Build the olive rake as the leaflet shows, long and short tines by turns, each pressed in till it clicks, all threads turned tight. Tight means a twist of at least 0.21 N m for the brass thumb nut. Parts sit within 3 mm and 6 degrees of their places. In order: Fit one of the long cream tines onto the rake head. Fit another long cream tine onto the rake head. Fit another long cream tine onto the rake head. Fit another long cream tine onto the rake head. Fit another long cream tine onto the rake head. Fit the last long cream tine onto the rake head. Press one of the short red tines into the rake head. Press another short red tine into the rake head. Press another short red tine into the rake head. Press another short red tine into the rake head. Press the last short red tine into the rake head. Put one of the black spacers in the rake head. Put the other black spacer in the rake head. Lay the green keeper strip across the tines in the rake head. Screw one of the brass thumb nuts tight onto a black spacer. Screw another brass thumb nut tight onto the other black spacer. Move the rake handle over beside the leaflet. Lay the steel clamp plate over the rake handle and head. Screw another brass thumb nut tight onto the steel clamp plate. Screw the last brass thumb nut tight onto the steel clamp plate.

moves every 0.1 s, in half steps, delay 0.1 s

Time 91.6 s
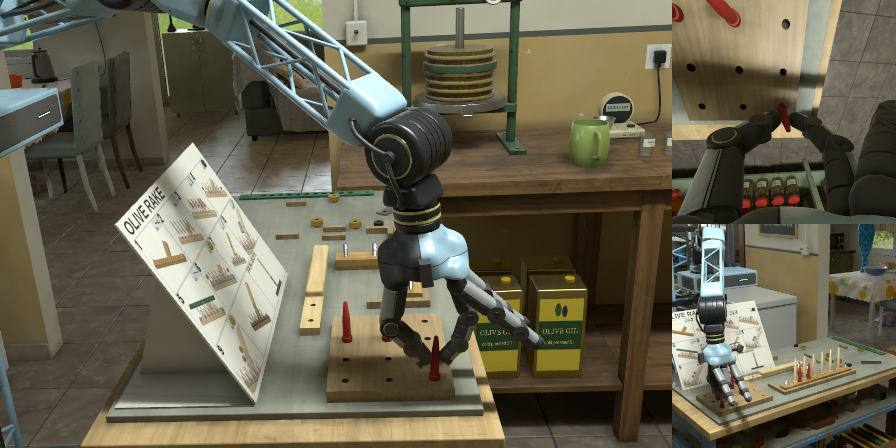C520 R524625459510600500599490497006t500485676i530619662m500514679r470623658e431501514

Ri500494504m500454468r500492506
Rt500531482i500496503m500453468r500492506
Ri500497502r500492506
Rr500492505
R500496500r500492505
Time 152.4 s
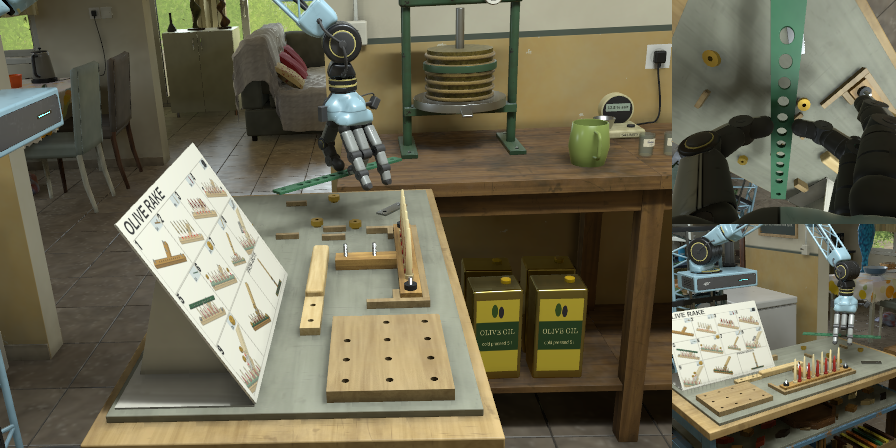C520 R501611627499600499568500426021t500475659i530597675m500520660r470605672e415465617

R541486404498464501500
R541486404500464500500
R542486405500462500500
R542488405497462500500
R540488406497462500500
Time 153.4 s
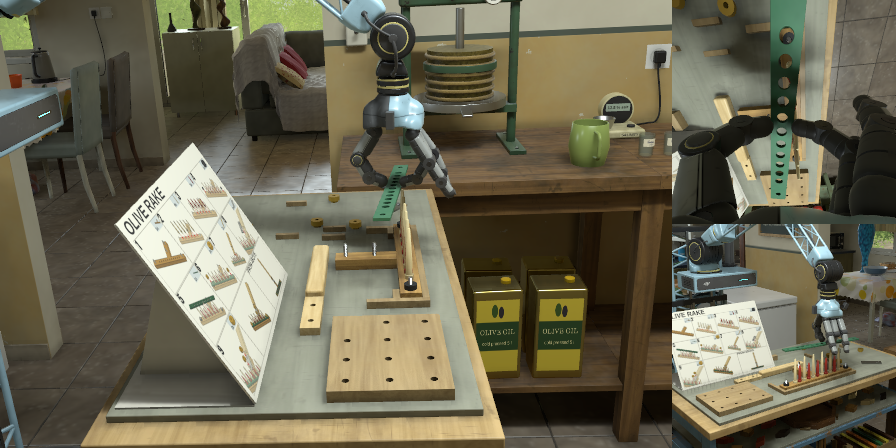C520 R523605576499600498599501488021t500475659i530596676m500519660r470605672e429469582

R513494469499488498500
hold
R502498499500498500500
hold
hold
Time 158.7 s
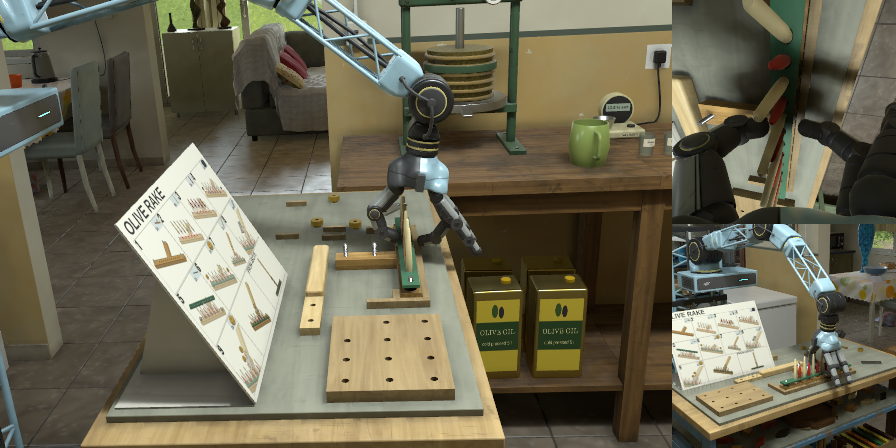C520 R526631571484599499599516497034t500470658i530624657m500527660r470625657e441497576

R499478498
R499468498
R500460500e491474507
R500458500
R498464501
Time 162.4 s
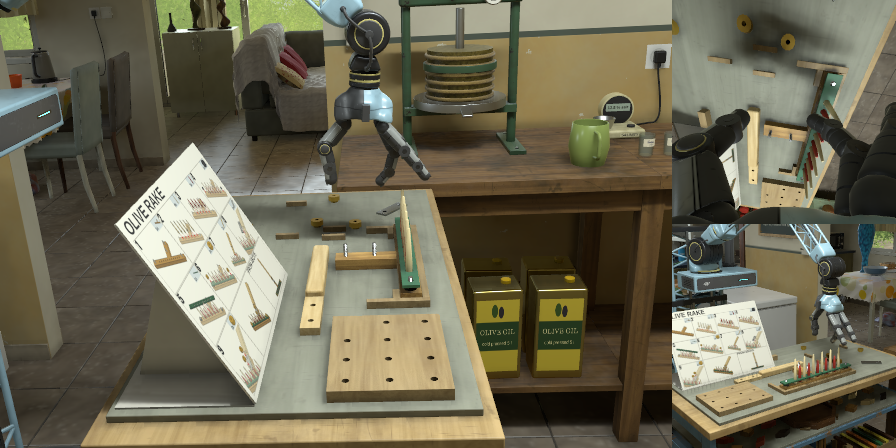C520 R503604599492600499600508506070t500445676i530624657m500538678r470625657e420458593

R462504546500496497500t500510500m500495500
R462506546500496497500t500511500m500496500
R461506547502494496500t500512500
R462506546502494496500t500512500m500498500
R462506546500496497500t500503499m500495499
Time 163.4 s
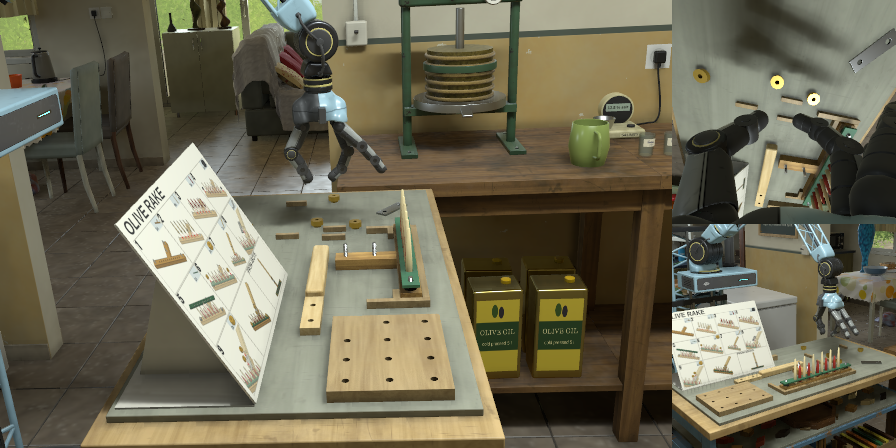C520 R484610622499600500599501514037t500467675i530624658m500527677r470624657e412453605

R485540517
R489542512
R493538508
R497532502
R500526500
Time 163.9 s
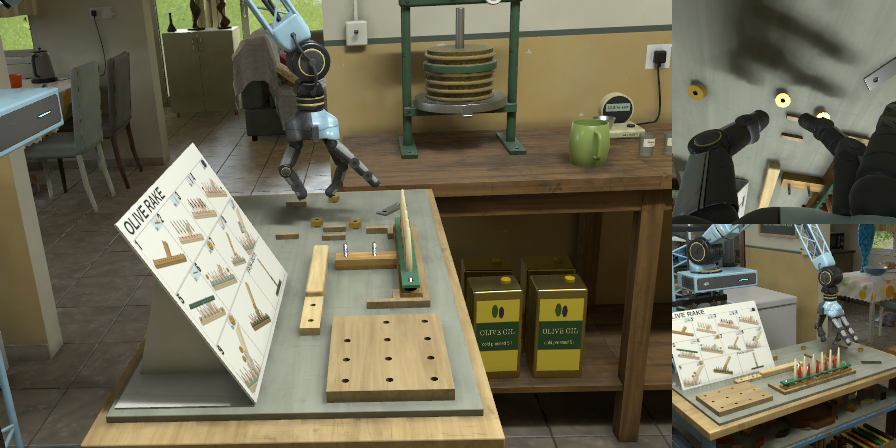C520 R481621626500600500599500515039t500468675i530624658m500530678r470625656e415458608

R500520500
R500512500
hold
R500500500
hold
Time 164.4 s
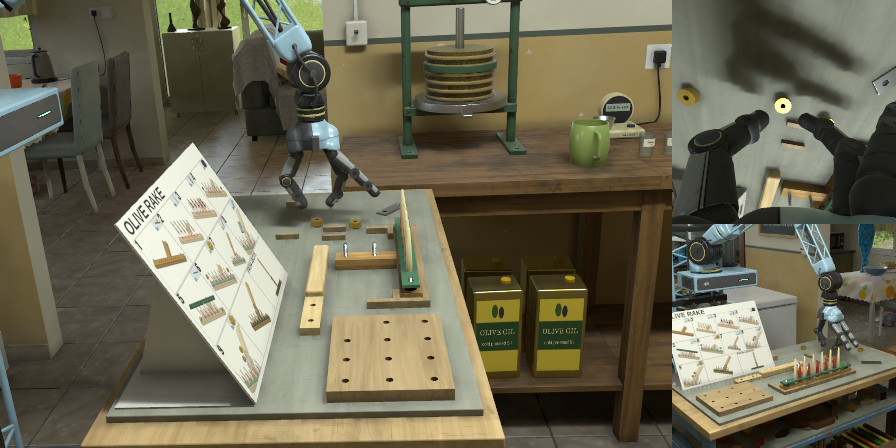C520 R481625626500600500599500515039t500468675i530624658m500530678r470625656e416460608

hold
hold
R500520500
R498540501
R501546502
R501538502
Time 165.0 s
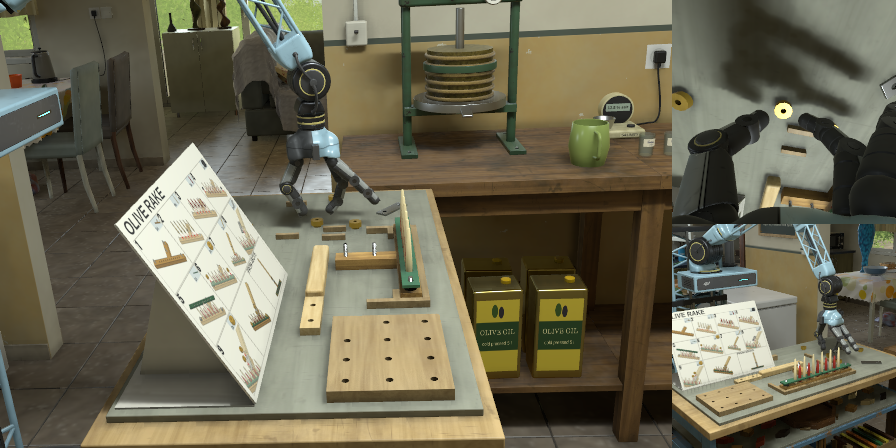C520 R481631626500600500599500515039t500468675i530624658m500530678r470625656e419465609

R499528498
R497520500
R500510500
hold
Rt500502500m500497500
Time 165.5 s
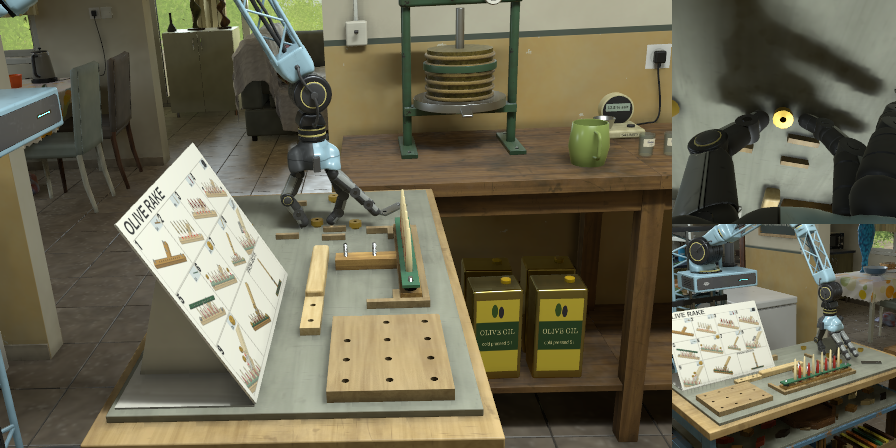C520 R481636626499600500599501515039t500468675i530624658m500530678r470625656e421468610

Rt500504500m500496500
hold
Rm500496500
Rt500504500m500496500
Rt500504500m500496500
Rt500505500m500496500
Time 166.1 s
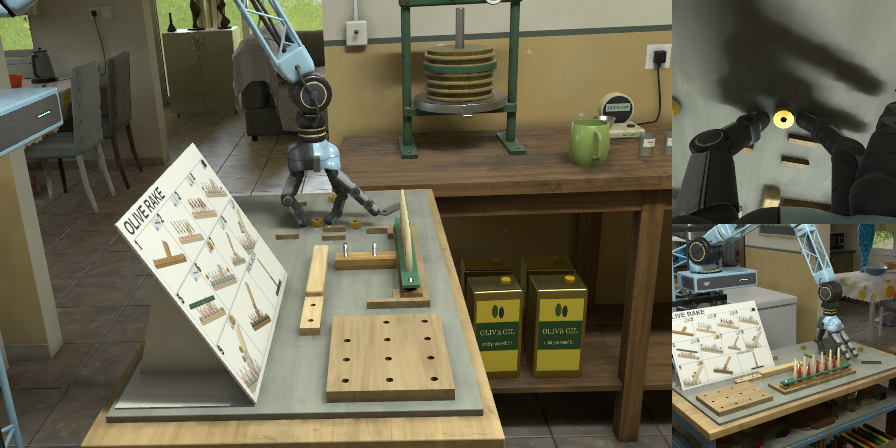C520 R480635626499600500599501515033t500469676i530624658m500525678r470625656e421468610

Rm500496500
Rt500505500m500496500
Rt500506500m500495500
Rm500495500
Rt500506499m500495500
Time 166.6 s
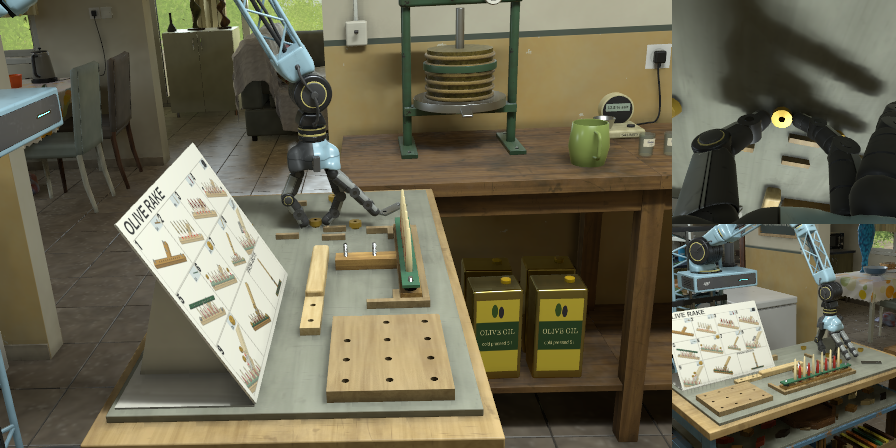C520 R480635626499600500599501515026t500470677i530624658m500520678r470625656e421468610

Rt500507499m500495500
Rt500503499m500499499
Rt500507498i500499500m500494498r500497503
Rt500511497i500495504m500489495r500493506
Rt500513496i500492507m500486494
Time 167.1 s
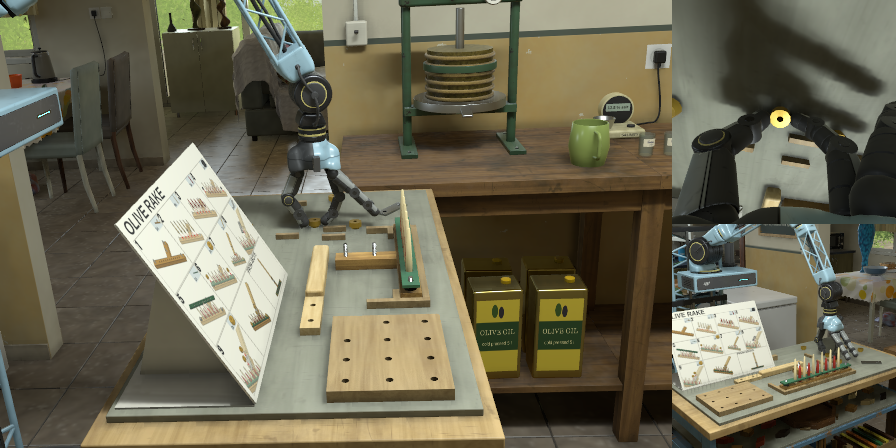C520 R480635626499600500599501515023t500470676i530620661m500517678r470623659e421468610

Ri500492506m500487495r500493506
Ri500494504r500492506
Ri500495504m500489496r500492506
Ri500493505r500492506
Ri500492505r500492505
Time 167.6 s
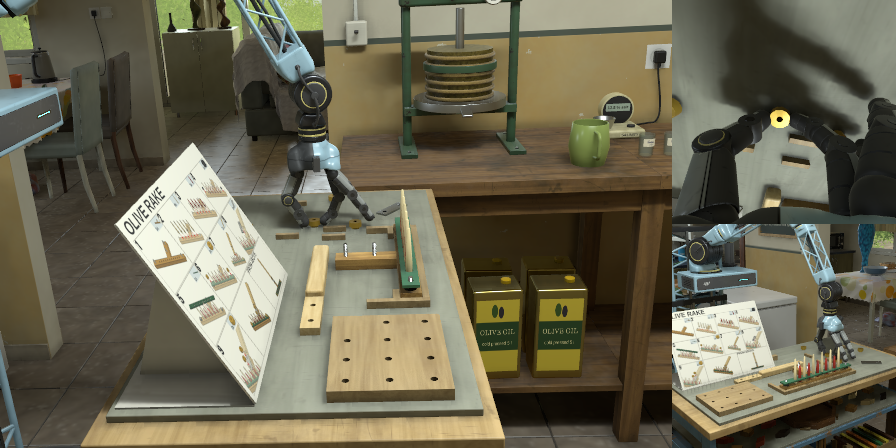C520 R480635626499600500599501515022t500471676i530610669m500516677r470612667e421468610

Ri500496502r500492505
R504498502i500500499r500496503
R504486502i500498501r500495503e488488507
R504468499t500509497i500494503m500489496r500497502
R511452494t500506499i500493504m500493498r500500499
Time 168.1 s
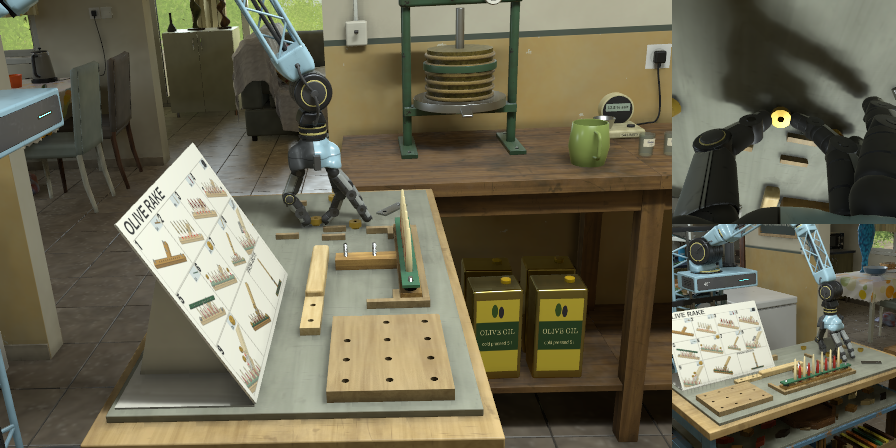C520 R481632626500600500599500515022t500473676i530603672m500517678r470603673e419466610

R532456479t500505499i500497501m500494498r500502499
R565472466500498500500i500498500m500492497r500502499
R586486457t500507498i500498500m500490496r500498501
R593490454t500508498i500497501m500489496r500499500
R593488454500498500500t500509497i500497502m500487495
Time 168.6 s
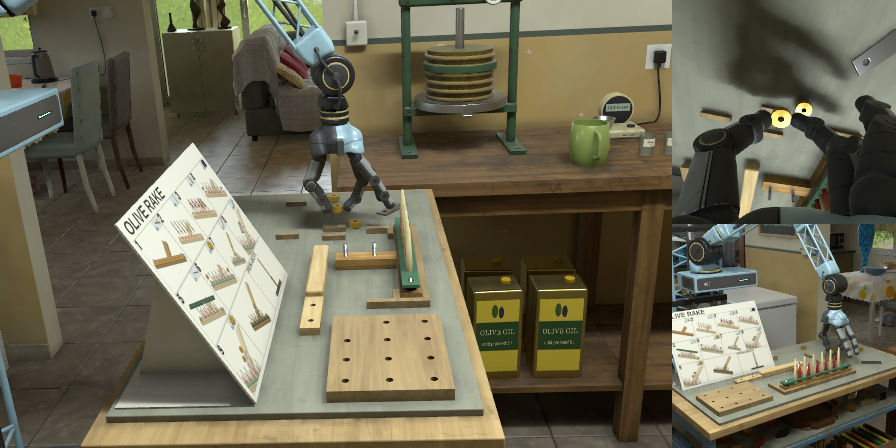C520 R498625618499600500599501516022t500472676i530598674m500518678r470603673e424468603

R593488454500498500500t500510497m500486495r500498501
R590490456500498500500i500498501m500485494r500496502
R587490459r500495502
R572492465
R553494473r500497501
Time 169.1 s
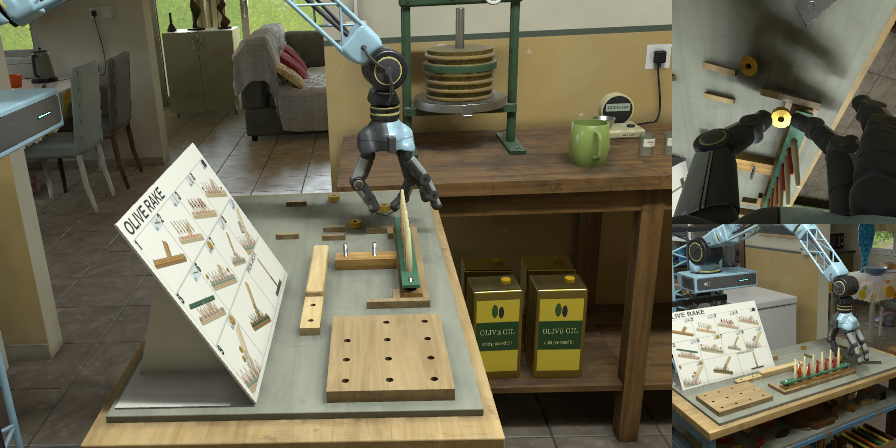C520 R522623606498600500599502517022t500473676i530595676m500518678r470599675e433481594

R530496486500498500500r500496502
R512496493
hold
hold
R498500501
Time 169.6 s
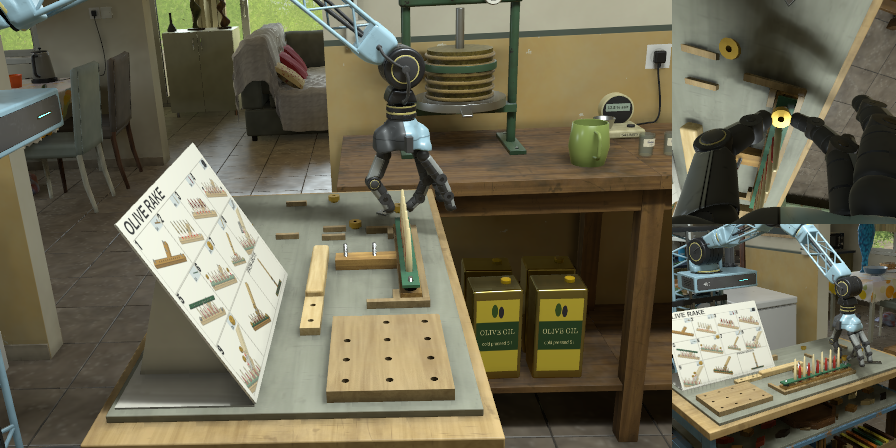C520 R526622604498600500598502518022t500473676i530595676m500518678r470595676e434484593

hold
hold
R500500503
hold
hold
hold
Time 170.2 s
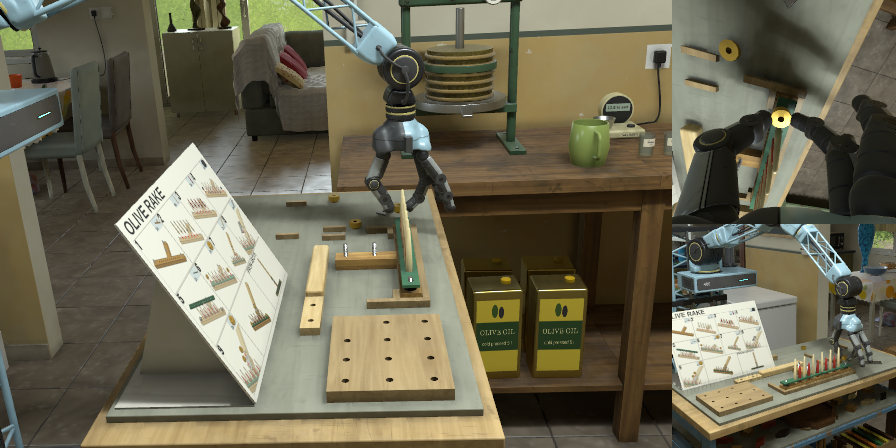C520 R526622605498600500598502518022t500473676i530595676m500518678r470595676e434484593

R503508498503500498500
R509516498506500495500
R506518498
R503514500
hold
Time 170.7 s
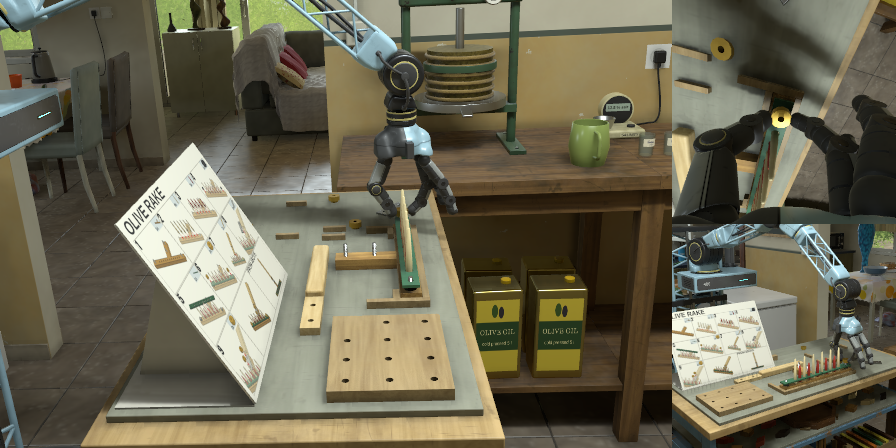C520 R527625604500600503598499518021t500473676i530595676m500518678r470595676e435486591

hold
R497504502498538501500t500507498m500489496
R494502502496578501500t500502499m500496499
R494502505497594502500t500499500m500501500
R497502505498594501500m500499500
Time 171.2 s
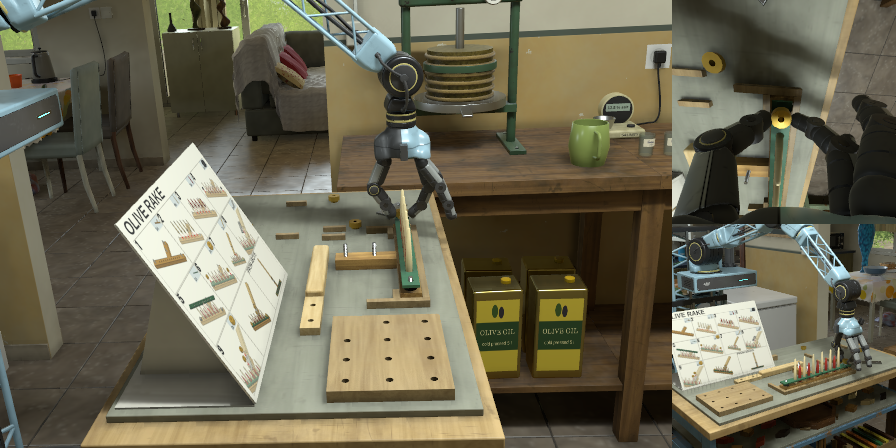C520 R527625604500600500598500481023t500473676i530595676m500519678r470595676e434486598

R500502503500596500500m500499499
R498500501500596500500
R497500500501582502500t500497500m500501499
R499500498500516500500t500498500
R500500500500446500500t500499500e503496488
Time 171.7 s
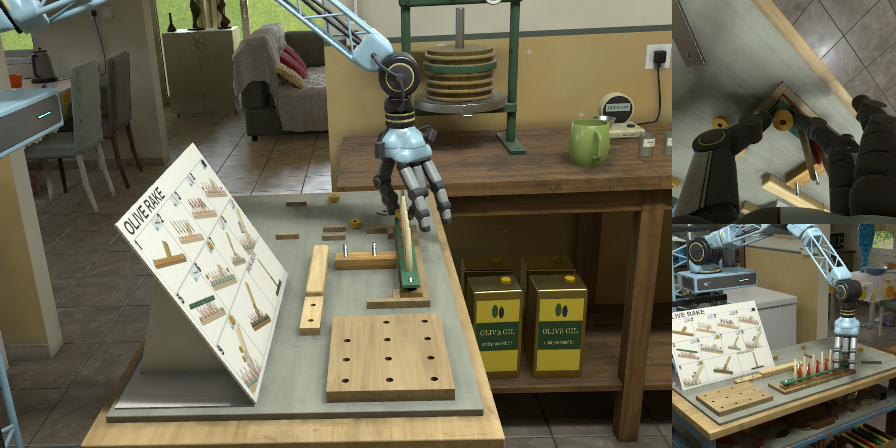C520 R526626605500600500556500417027t500471676i530595676m500521678r470595676e432488605

R500498500500412500500t500501500
R500500500500406500500t500502500
R502500499499406498500
R500500500499404498500m500499500
R499498498500402500500
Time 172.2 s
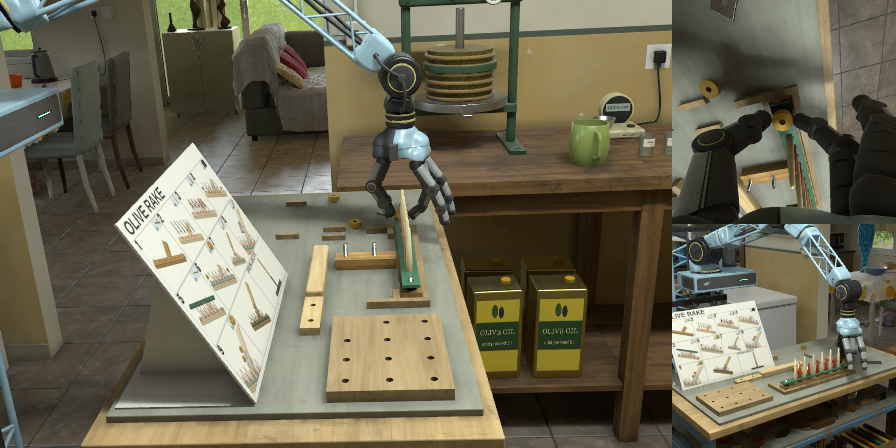C520 R526626605500600500599500484027t500472676i530595676m500522677r470595676e434486597

R499498498500402500500i500511494m500502500r500511494
R499498498500404500500t500502500i500530481m500500501r500530480
R500500500500404500500t500501500m500499500
R500500500498408501500t500504499i500517488m500494499r500517488
R499500498500470500500t500507498i500499501m500489497r500498502
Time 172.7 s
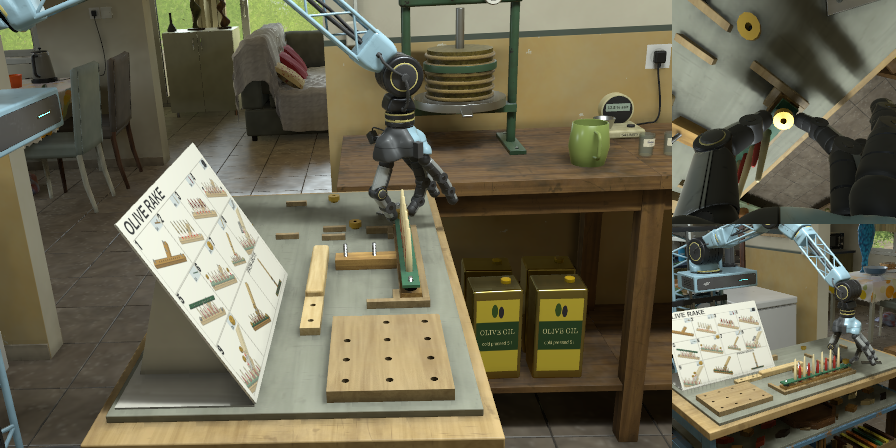C520 R526626605500600500572500569026t500473676i530622660m500522678r470621660e436486586

R500500500500546500500t500508498i500492506m500488496r500492506
R498500501500588500500m500488496
R500500500500600500500i500492506r500492506
R500498500500600500500t500504499i500492505m500492498r500492505
R500498500500598500500i500492505m500493498r500492505
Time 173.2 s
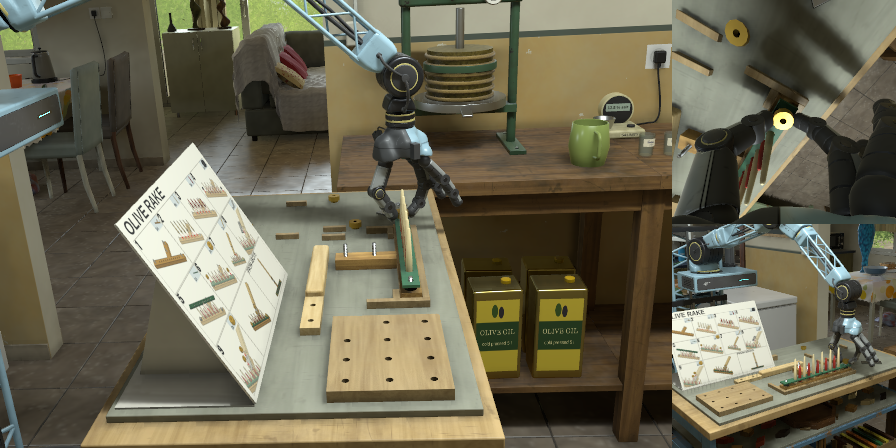C520 R526626605500600500597500524021t500475675i530614666m500520678r470613666e435486594

R500500500502598499500t500503499i500492505m500495498r500492505
R501500502502596499500t500502500i500493504m500496499r500494504
R501500502500594500500i500497501m500498499r500498501e491510543
R500500503500592500500t500501500i500501499m500499500r500501499
R498500501500592500500t500501500i500504497m500501500r500504498
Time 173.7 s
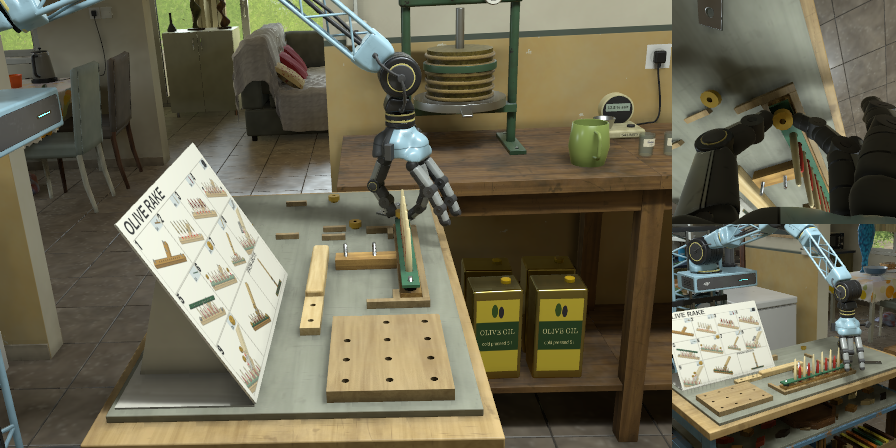C520 R526626605500600500579500438023t500474676i530603672m500520678r470603672e433488604

R499500498500544500500t500500499i500504498r500503498
R500500500500468500500t500499500
R500500497500420500500t500498500m500500499
R500498497500406500500t500497500m500501500
R500498500500406500500
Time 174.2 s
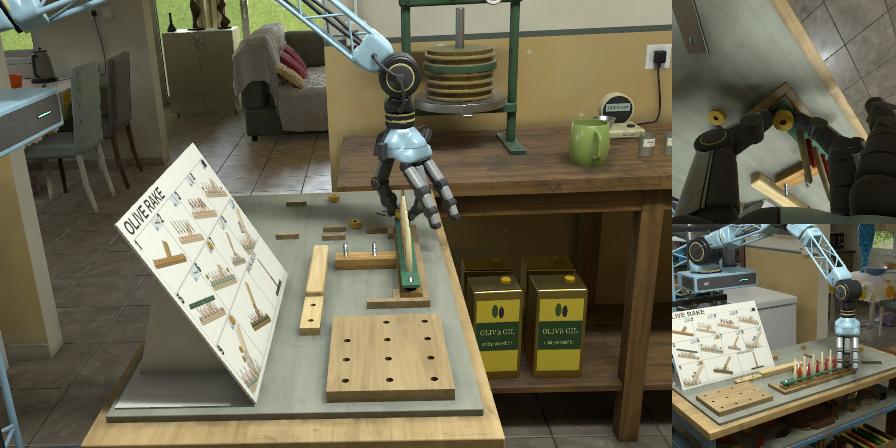C520 R526626605500600500583500445026t500473676i530608669m500522678r470607670e433487601

R500500500500406500500m500501500
R499500498500404500500
R500500500500402500500t500501500i500507496m500502500r500508495
R500498500499402498500t500500501i500517487m500500501r500516489
R499500498499404498500t500504500m500499500r500517488
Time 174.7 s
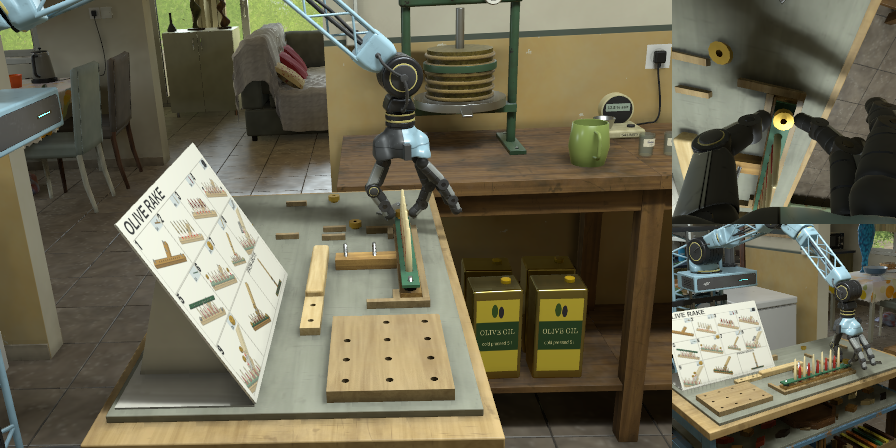C520 R526626605500600500595500532029t500472676i530612667m500524678r470610668e436486591

R499498498500404500500t500502499i500510492m500496499r500511492e505498468
R499500498500440500500t500502500m500498500r500505496
R500500500500518500500t500501500i500501499m500498500
R498500501501576502500t500503499i500498501m500494498r500499501
R500500500501596502500t500506498i500495505m500489496r500495505
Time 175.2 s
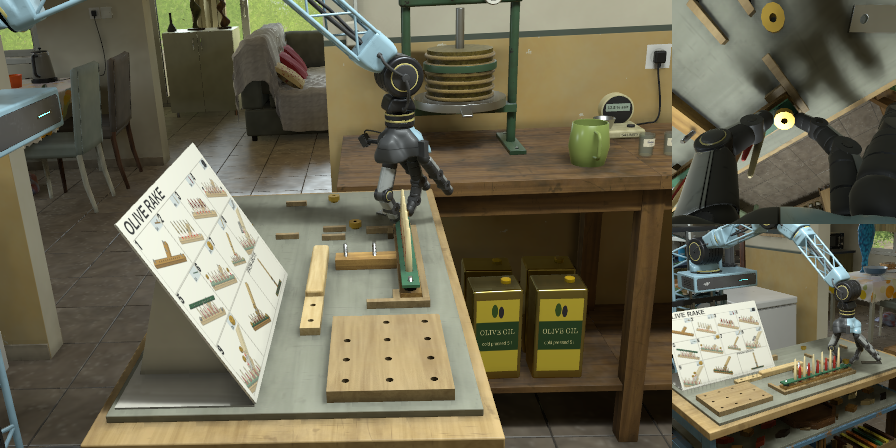C520 R526626605500600500578500563026t500474676i530624658m500523678r470625657e436486589

R502500499500598500500t500502500i500502498m500500499r500500499
R502500499500598500500t500500501m500499500r500501499
R500498500500598500500t500503500i500503497m500495499r500501499
R500500500500596500500t500506498i500495504m500490497r500494505
R500500500500594500500t500508497i500492506m500488496
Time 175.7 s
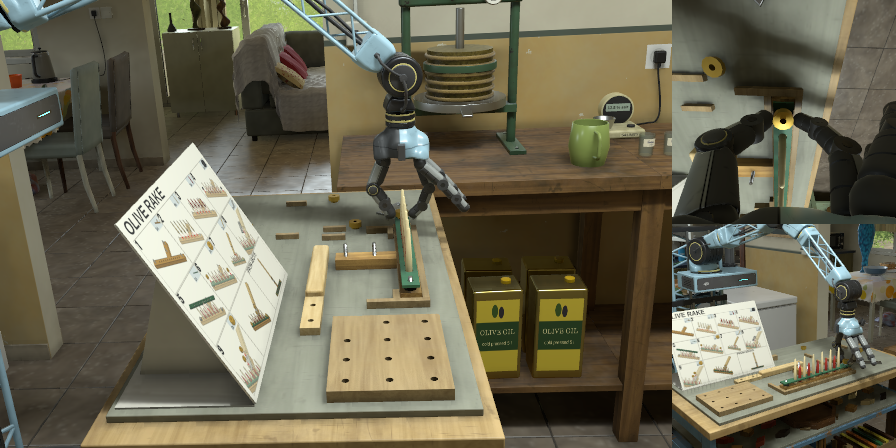C520 R526626605500600500597500476024t500474676i530623658m500521678r470624658e434487599

R500500503500592500500t500504499i500497502m500496499r500498502
R500500500500592500500t500499501i500504497m500502501r500505496
R500500500502570499500t500498501m500503501
R500500500500500500500t500498500m500503500
R499500498500436500500t500498500
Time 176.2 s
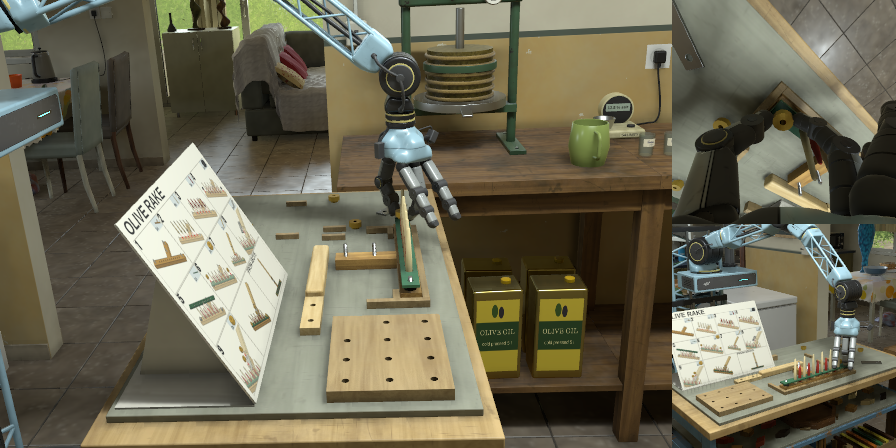C520 R526626605500600500557500418025t500474676i530623658m500522678r470623659e432488605

R500500497500408500500t500497500m500502500
R500498500500404500500t500499500i500501499m500502500
R500498500499406498500m500502500e508494471
R500500500499406498500r500501499
R498500501500404500500
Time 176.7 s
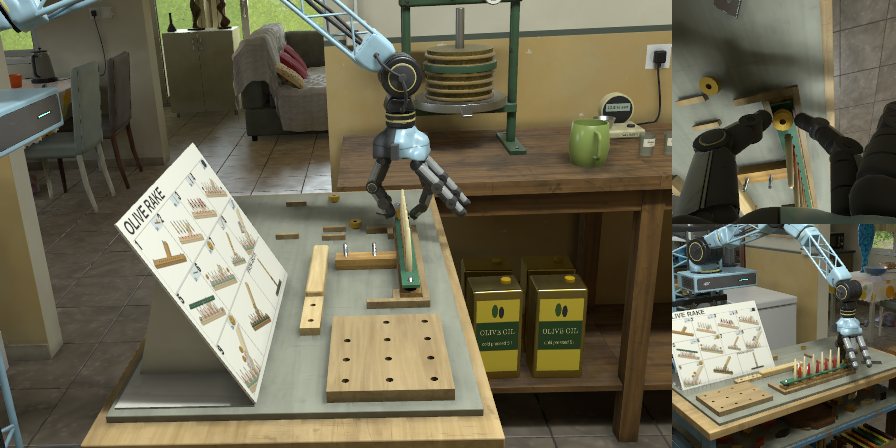C520 R526626605500600500599500488030t500471676i530624658m500525678r470624658e434486596

R499498498500402500500
R500498497500402500500t500504499m500498500
R500500500500404500500m500497499
R500500500498418501500t500502499m500499500
R500500500500484500500t500501500m500499500
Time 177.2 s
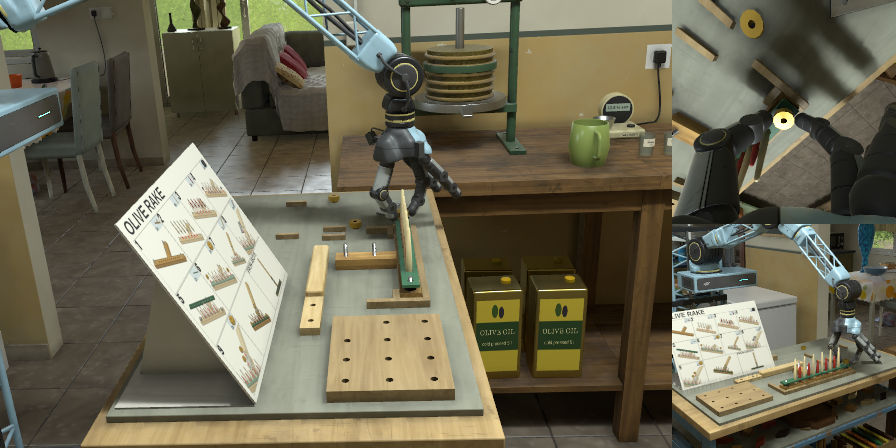C520 R526626605500600500570500571026t500474676i530624657m500523678r470625657e436486586

R500500500500558500500t500504499i500498501m500495499r500497502
R498500501500592500500t500507498i500494505m500490497r500493506
R500500500500598500500t500508498i500493506m500489497r500493506
R500498500502598499500i500492506m500489497r500492506
R500498500502598499500t500507498i500492506m500490497r500492506
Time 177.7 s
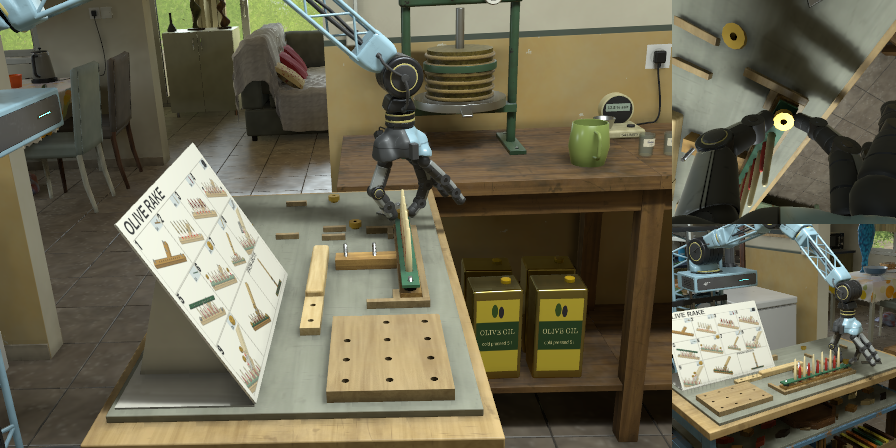C520 R526626605500600500598500520022t500476675i530619662m500521677r470619662e435486594

R500500500500598500500i500492506m500491497r500492506e492508545
R500500500501596502500t500506498i500493505m500492497r500493505
R500500500500596500500t500503499i500498501m500496499r500498501
R500500500500594500500t500499500i500504497m500500501r500504497
R500500500500574500500m500501500
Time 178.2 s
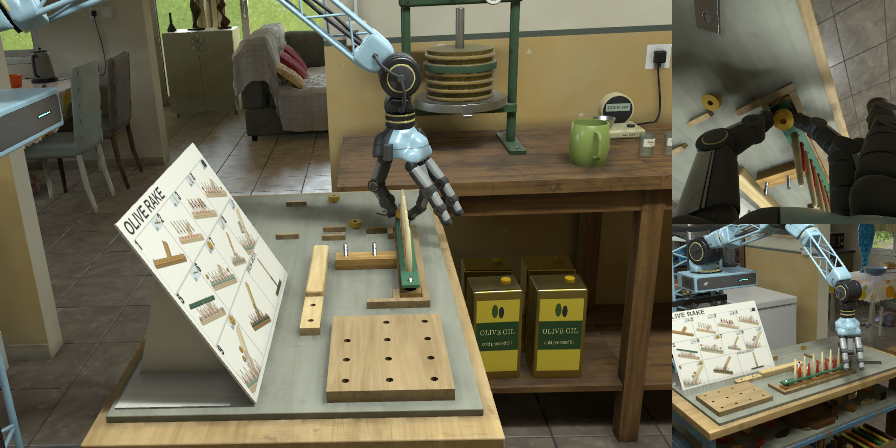C520 R526626605500600500576500434022t500476676i530609669m500521678r470609669e433488604

R501500502500538500500t500499500
Rt500499500m500501499
Rt500498500m500501500
Rm500501500
hold
hold
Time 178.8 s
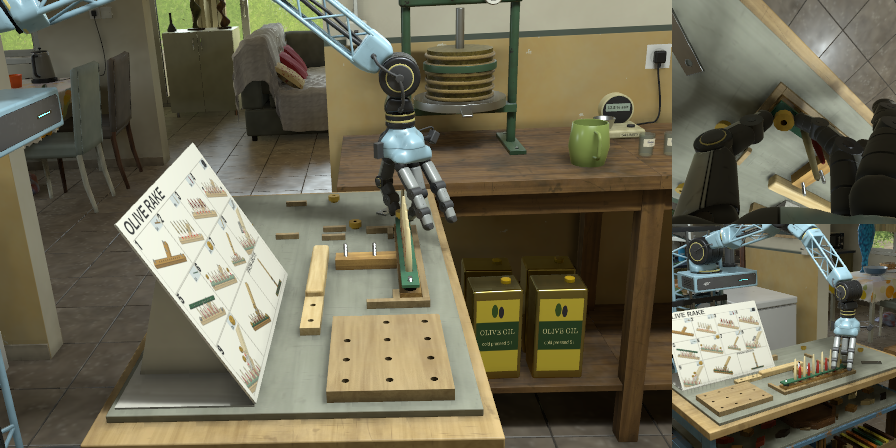C520 R526626605500600500557500418028t500473676i530615665m500524678r470614665e432489606

R500498497i500503497m500501500r500504497
Ri500507495r500507495
Ri500508494m500502500r500508494
R499500498
Ri500502498m500501500r500502498
R500500500500496500500
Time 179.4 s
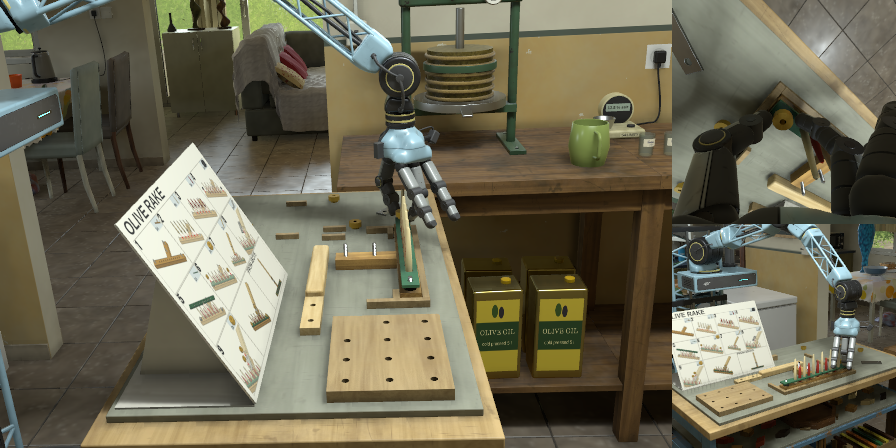C520 R526626605500600500557500418030t500472676i530623659m500525678r470623659e432489606

R499500498500466500500i500501499r500501499
R499500498500430500500i500504497r500504497
R499498498500410500500
R497498500500404500500i500503497r500503497
R497500500500402500500
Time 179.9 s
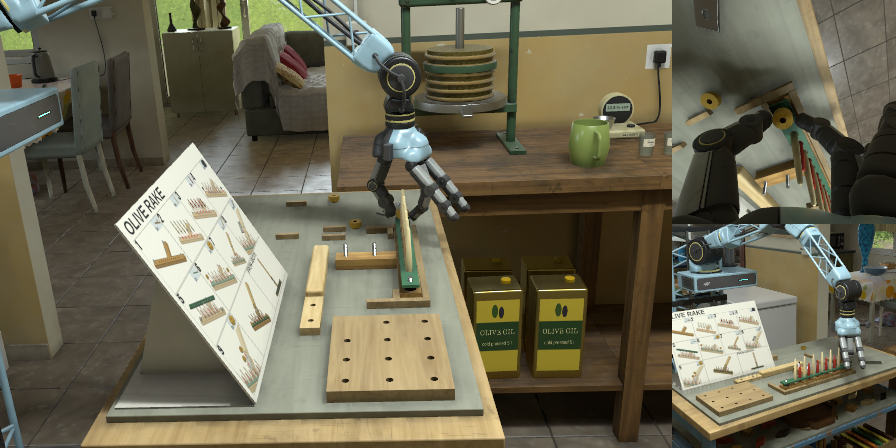C520 R526626605500600500594500467030t500472676i530624658m500525678r470624658e434486599

R499500498500402500500
R500500500500404500500
R500498500500404500500e506498469
R500498500500404500500t500503500m500497500
R500500500500404500500t500502499m500497499
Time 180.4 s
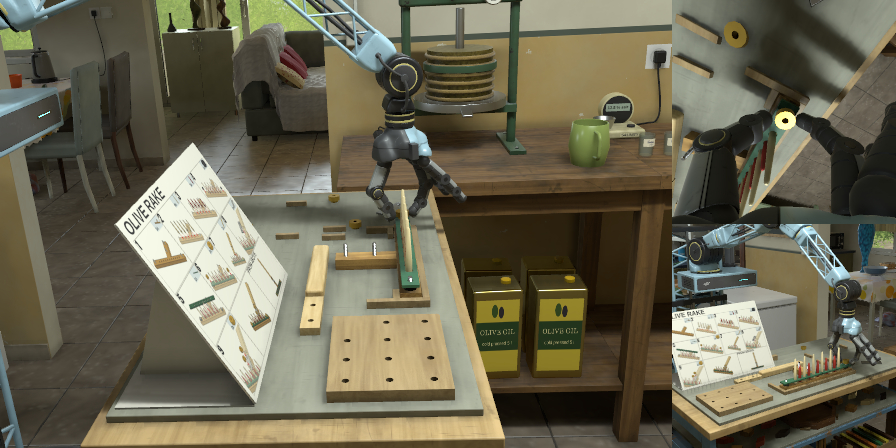C520 R526626605500600500584500555030t500473676i530624657m500525678r470624657e436485589

R500500497500434500500t500505499i500496504m500493498r500496504
R500500497500508500500t500507498i500493506m500489497r500493506
R498500501500572500500i500493506r500493506
R498500501500598500500t500505499i500492506m500488497r500492506
R499500498500600500500t500505499i500492506r500492506
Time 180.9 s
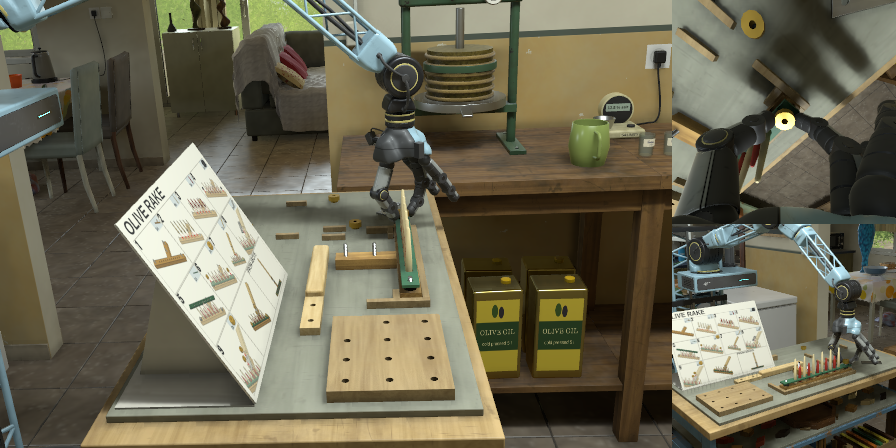C520 R526626605500600500591500542022t500477675i530617663m500522677r470617663e435486591

R499500498500600500500t500506499i500492506r500492506
R499500498500598500500i500492505r500492505
R500500497500596500500t500505499i500492505m500490497r500492505
R500500497500594500500t500504499i500493505m500492498r500493504
R502500499500594500500t500502499i500498501m500496499r500499501
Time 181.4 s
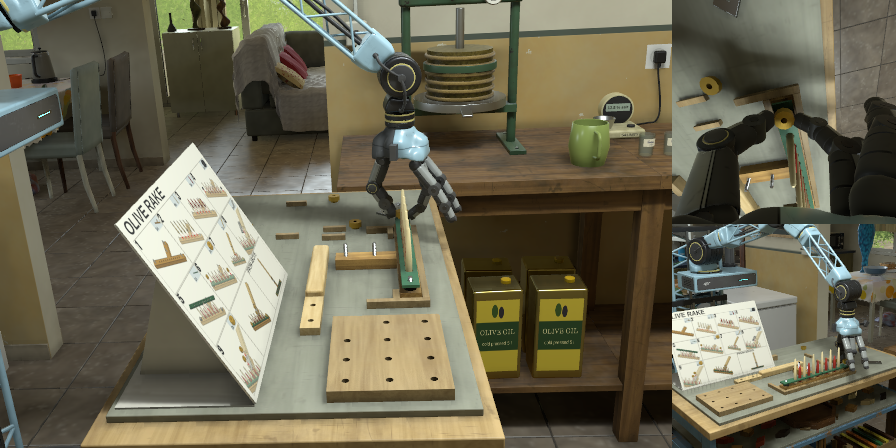C520 R526626605500600500588500453021t500477676i530606671m500521678r470606671e433487601

R499500498500592500500t500501500i500503498m500500499r500504498
R499500498500574500500t500501500i500505496m500501500
R500500500500508500500t500500499i500500499m500502500
R502502499500440500500t500500499
R502500499500410500500t500499499m500502500e506492472
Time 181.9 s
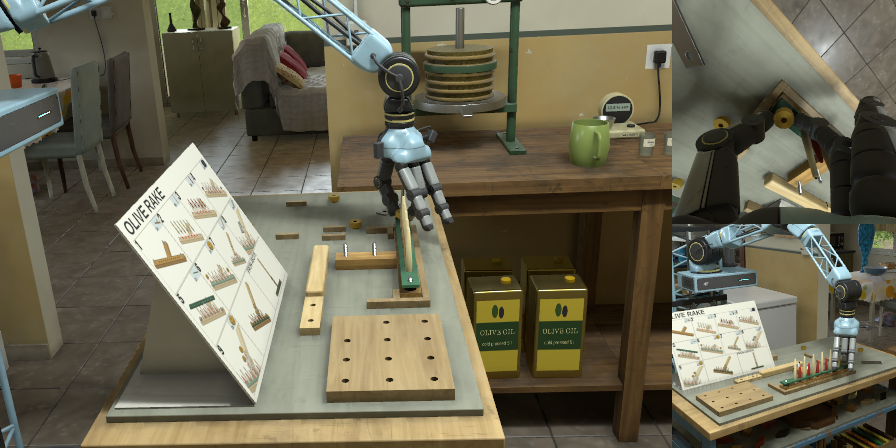C520 R526626604499600500572500431025t500475675i530600675m500523678r470610669e433488603

R500500500499406498500t500499500
R500500500499406498500i500508495
R499500498500404500500i500508495
R500498497500402500500i500519488r500503498
R500498500500402500500t500499500i500514491r500508494
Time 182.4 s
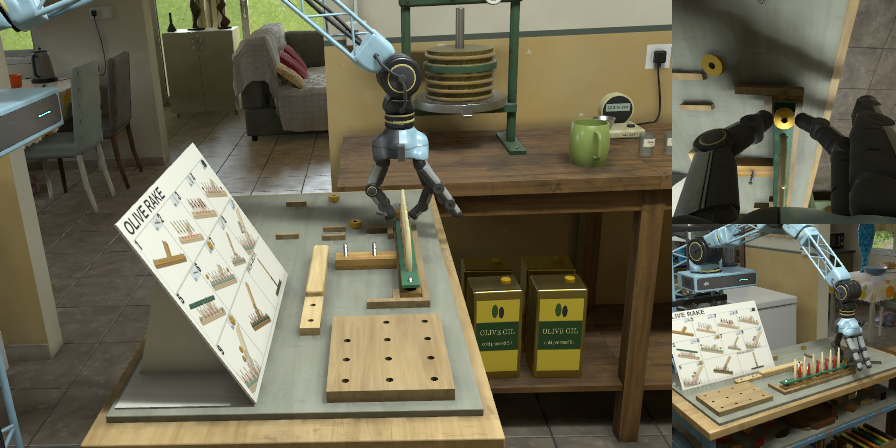C520 R526626604500600500599500514028t500474675i530602674m500525678r470610669e435486594

R498498501500404500500t500501500i500522483m500499500r500514488
R500500500500404500500m500498500r500512490
R499500498500412500500t500504499i500509492m500493498r500505496
R499500498500476500500t500507498i500501499m500489496r500492506
R500500500500552500500i500496503m500489496r500492506
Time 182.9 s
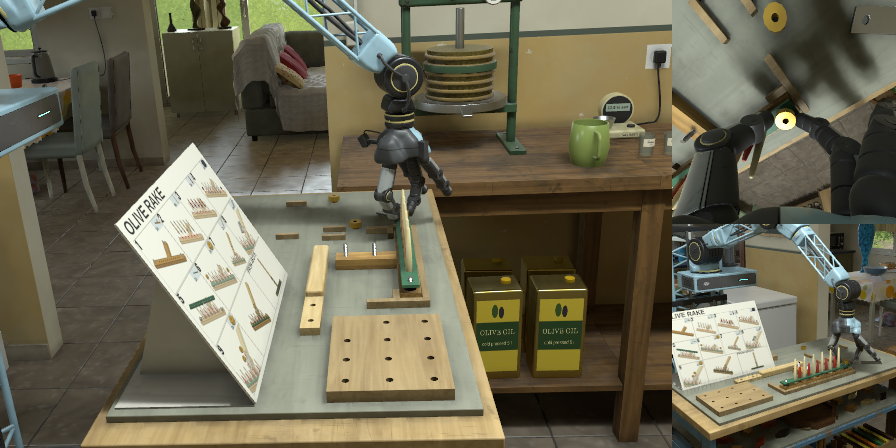C520 R526626604500600500567500574024t500476675i530617663m500523677r470621660e436485586

R498500501501592502500t500505499i500494504m500489497r500492506
R500498500501600502500t500505499i500495503r500492505
R500498500500598500500i500498502r500492505
R500498500500598500500i500501499m500490497r500492505
R500500500500598500500t500506498i500502498r500492505e489506544
